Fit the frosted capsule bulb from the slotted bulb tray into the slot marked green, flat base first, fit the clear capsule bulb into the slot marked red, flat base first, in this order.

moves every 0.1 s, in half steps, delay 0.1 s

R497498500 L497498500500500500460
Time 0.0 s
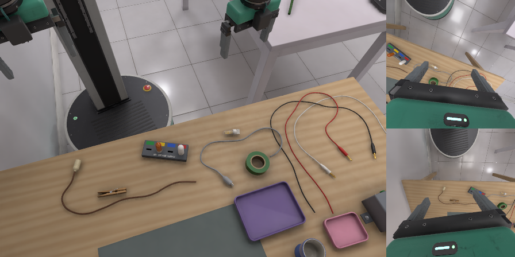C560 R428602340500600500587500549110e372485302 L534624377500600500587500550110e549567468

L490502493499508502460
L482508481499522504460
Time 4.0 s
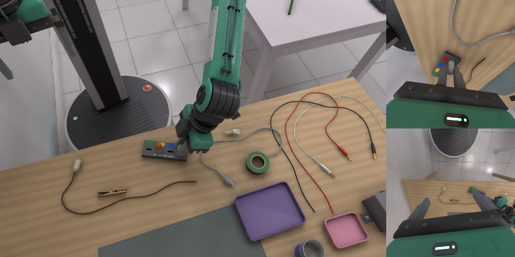C560 R428602339500600500587500549110e372485302 L494666325460591491524500403015e521585418

hold
L499498502498500499495
hold
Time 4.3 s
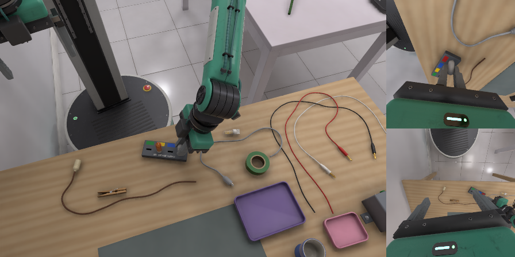C560 R428602339500600500587500549110e372485302 L494666325461591490524500403015e521585418

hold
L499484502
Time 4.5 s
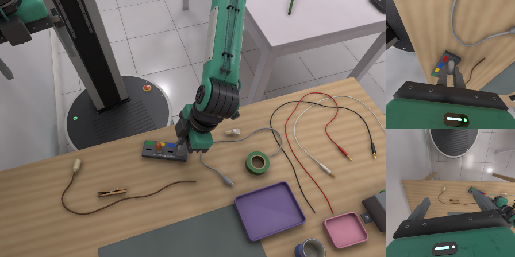C560 R428602339500600500587500549110e372485302 L494666325461591490524500403015e521585418

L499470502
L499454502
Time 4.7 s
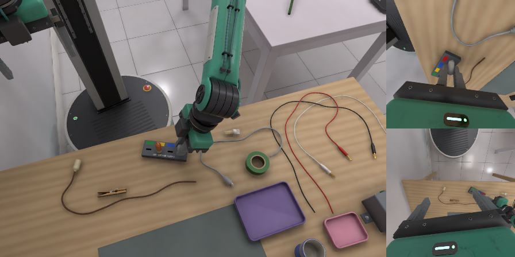C560 R428602339500600500587500549110e372485302 L494664325461592490524500403015e523585419

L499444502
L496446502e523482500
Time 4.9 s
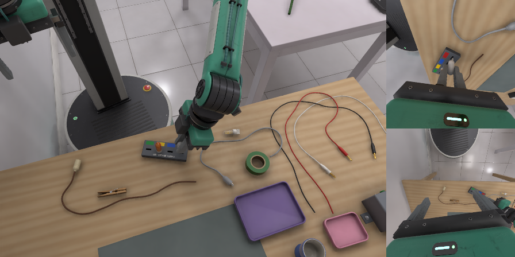C560 R428602339500600500587500549110e372485302 L494659325461592490524499403016e525583420

L490454503e517484498
L468466506
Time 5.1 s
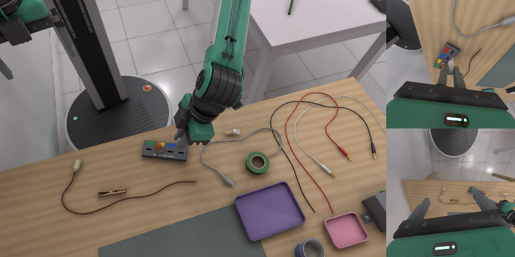C560 R428602340500600500587500549110e372485302 L493654325461592490524499403015e527582421

L447478507
L434490507
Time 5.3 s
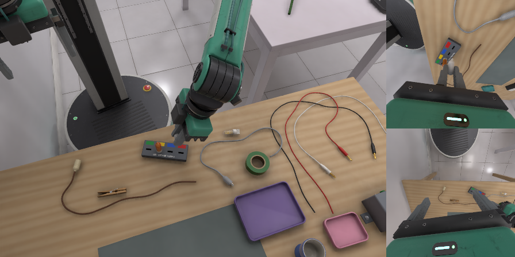C560 R428602339500600500587500549110e372485302 L489651326461592490524500403015e527582421

L432496506
L434506507
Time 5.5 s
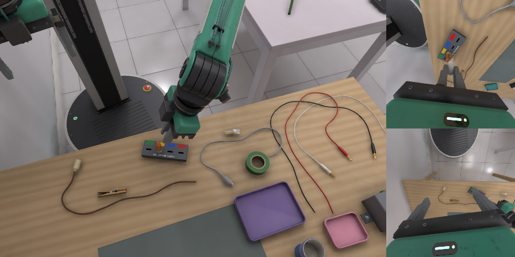C560 R428602339500600500587500549110e372485302 L482650326461592490524500403015e525583420

L438514508
L460526507
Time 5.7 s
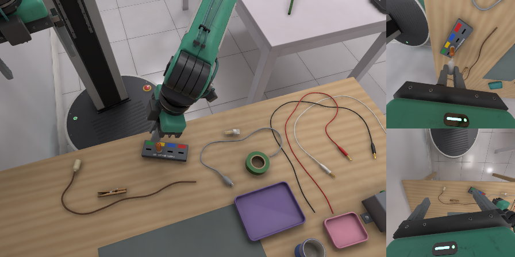C560 R428602339500600500587500549110e372485302 L475651327461592490524500403015e522585420

L482536504
L496540502
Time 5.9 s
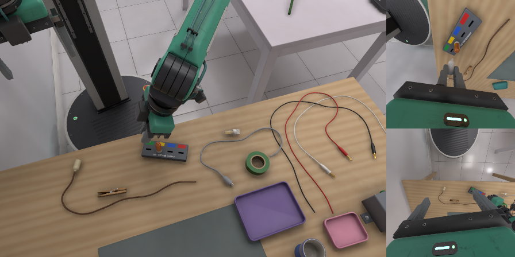C560 R428602339500600500587500549110e372485302 L472655327461592490524500403015e520587420

L499538502
L499528502
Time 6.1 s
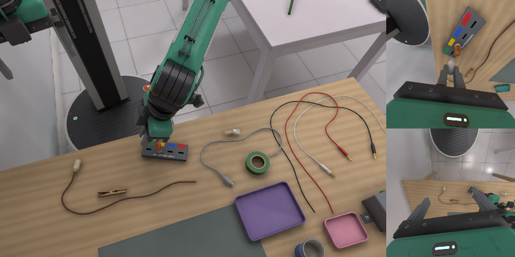C560 R428602339500600500587500549110e372485302 L472659327461591490524500403015e518588419

L499516502
hold
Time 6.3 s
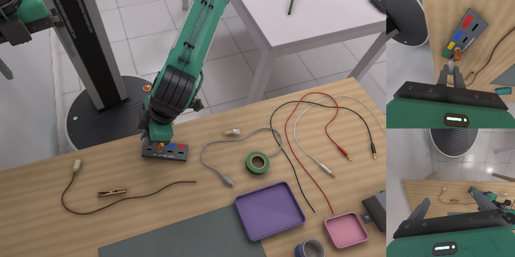C560 R428602339500600500587500549110e372485302 L471662327461591490524500403015e517588419

L500500503
hold
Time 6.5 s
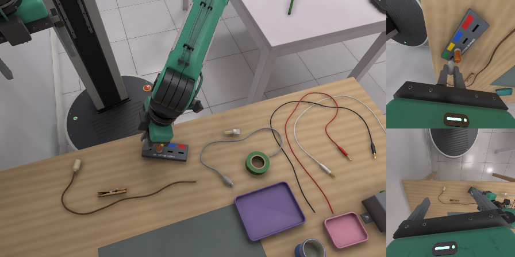C560 R428602339500600500587500549110e372485302 L471663327461592490524500403015e517589419

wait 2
L500500503
L500502503
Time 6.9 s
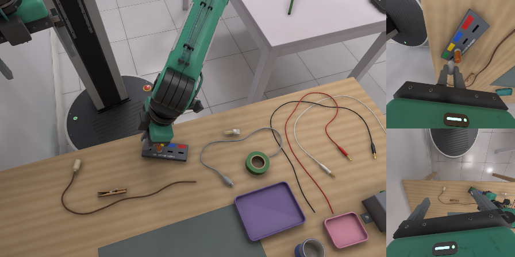C560 R428602339500600500587500549110e372485302 L471663327461592490524500403015e517589419

L500506503502500501500
L499508502
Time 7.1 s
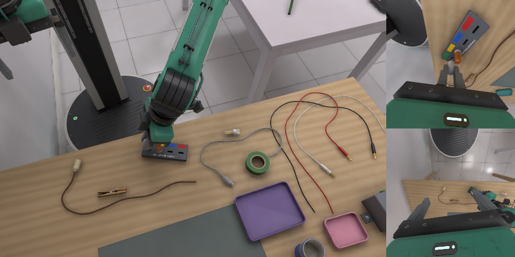C560 R428602339500600500587500549110e372485302 L472664327461591491524500403015e517589419

L500508500
L499508502
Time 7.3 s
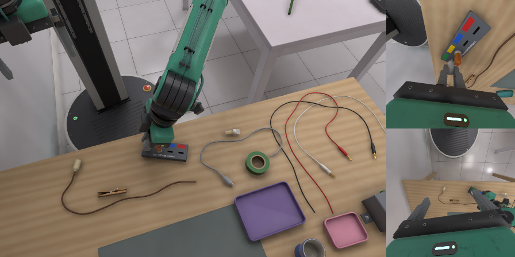C560 R428602339500600500587500549110e372485302 L472665327460591491524501403015e516589419

L499510502
L499510502
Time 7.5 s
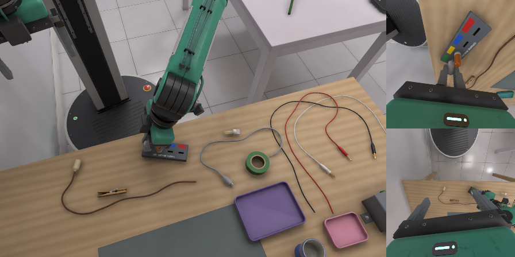C560 R428602339500600500587500549110e372485302 L472666327460591491524501403015e516589419

hold
L499498502
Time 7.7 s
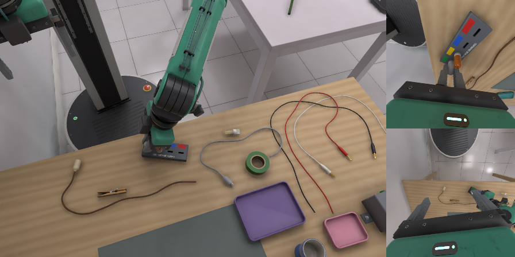C560 R428602340500600500587500549110e372484302 L472667327460591491524500403015e516589419

hold
hold
hold
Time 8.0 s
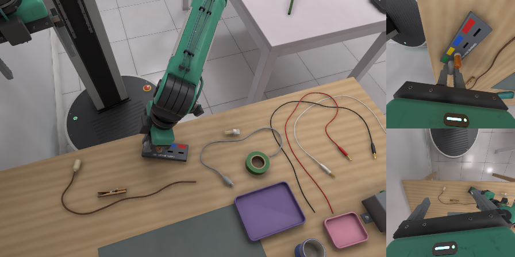C560 R428602339500600500587500549110e372485302 L472667327460591491524501403015e516589419

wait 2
L500498503500500500511
hold
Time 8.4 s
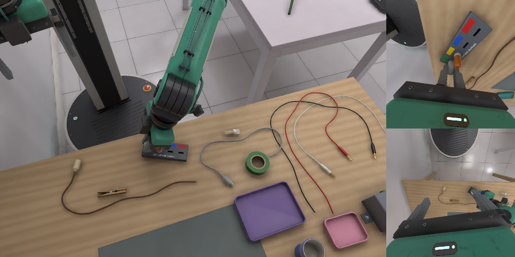C560 R428602339500600500587500549110e372485302 L472667327460591491524501403015e516589419

hold
hold
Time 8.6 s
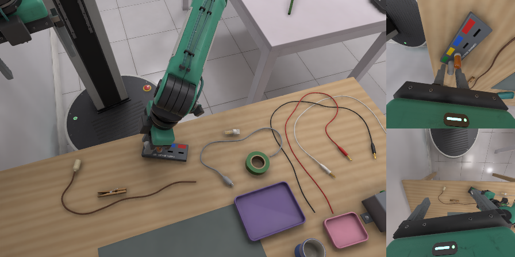C560 R428602339500600500587500549110e372485302 L472667327460591491524501403026e516589419

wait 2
L499480502
L500458503
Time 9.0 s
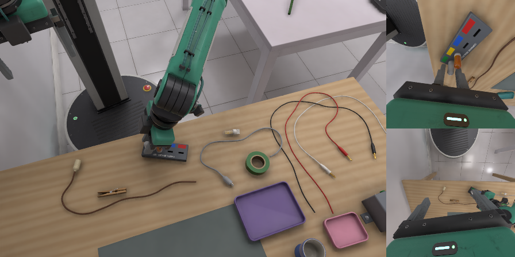C560 R428602339500600500587500549110e372485302 L472666327460591491524501403026e516589419

L505440504500500497500
L514436505500500490500
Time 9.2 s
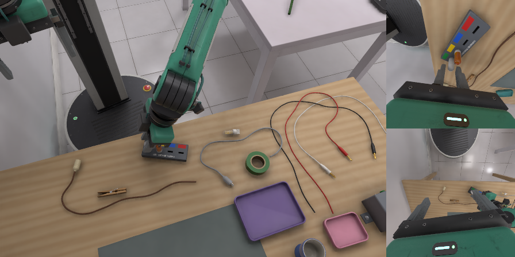C560 R428602339500600500587500549110e372485302 L472661328461591491524501403026e519588420

L542452512503502472500
L574476521506504452508
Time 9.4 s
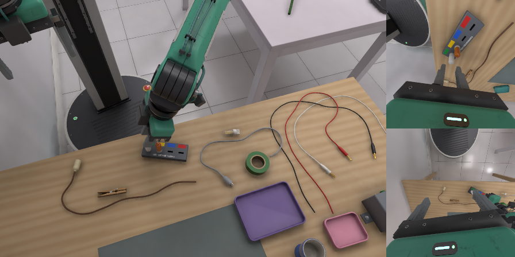C560 R428602339500600500587500549110e372485302 L474654328466594491524499403026e523585420

L601492529510504434500
L616502533513506424500
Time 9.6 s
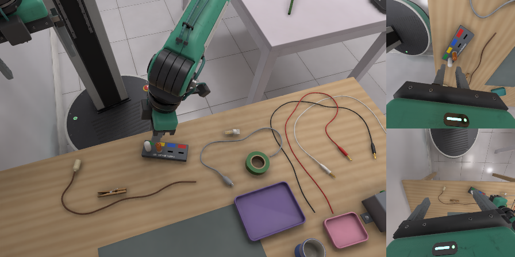C560 R428602339500600500587500549110e372485302 L484652330486599494522497402034e526581418

L621506532515506418500
L623510533515506418500
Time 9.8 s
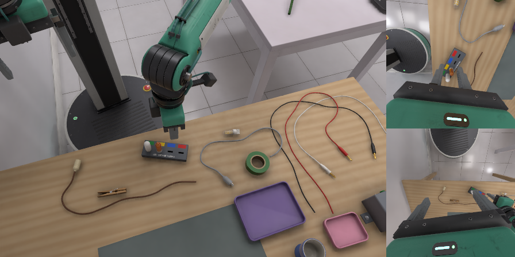C560 R428602339500600500587500549110e372485302 L497653334515599499519496402034e528578415

L622512535516506419500
L616514533518504421500
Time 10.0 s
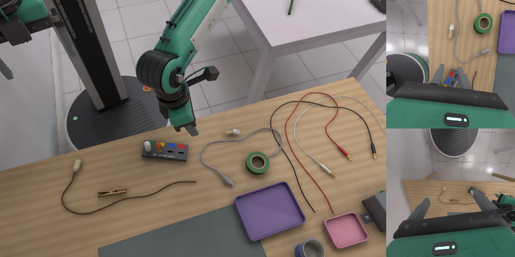C560 R428602339500600500587500549110e372485302 L510654337543590503516496401034e528576413

L599518528515504431500
L577520521511504446500
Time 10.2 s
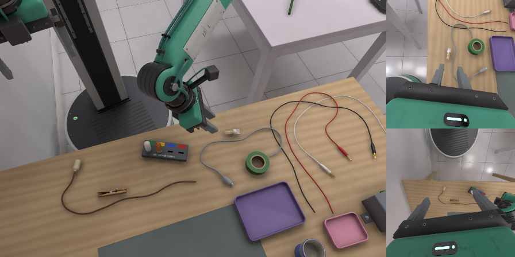C560 R428602339500600500587500549110e372484302 L522656340567574507513498401034e525577410

L545522514507502468500
L512522507503500487500
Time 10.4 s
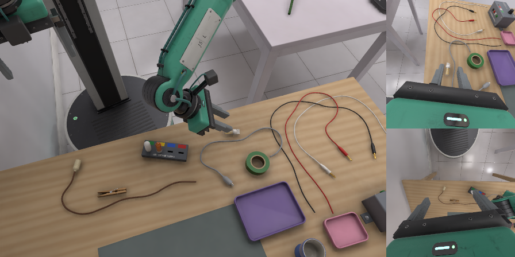C560 R428602339500600500587500549110e372484302 L530659342579561509512499401034e522578408

L500516503
L499510502
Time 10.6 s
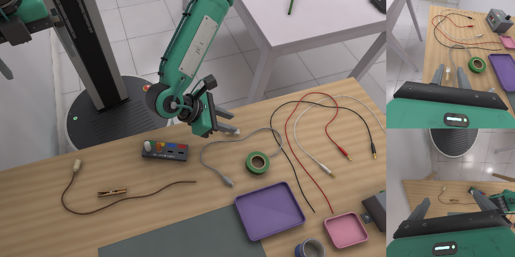C560 R428602339500600500587500549110e372484302 L530661342580559509512499401034e520579408

hold
hold
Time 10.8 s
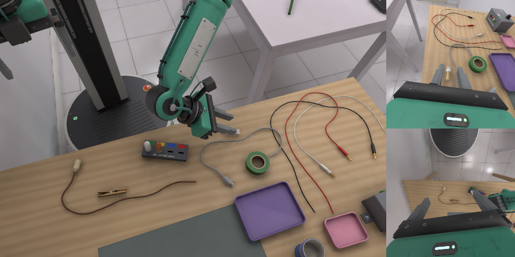C560 R428602339500600500587500549110e372484302 L530662342580559509512499401034e520579408

hold
hold
hold
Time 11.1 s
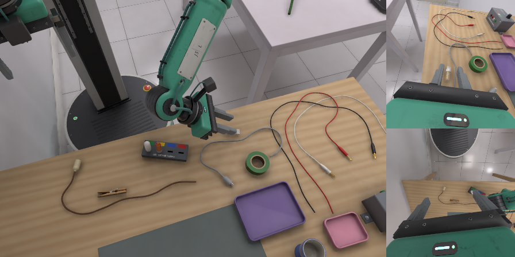C560 R428602339500600500587500549110e372485302 L530662342580559509512499401034e520579408

L502514504500500500490
L502530507500498500500e478508489
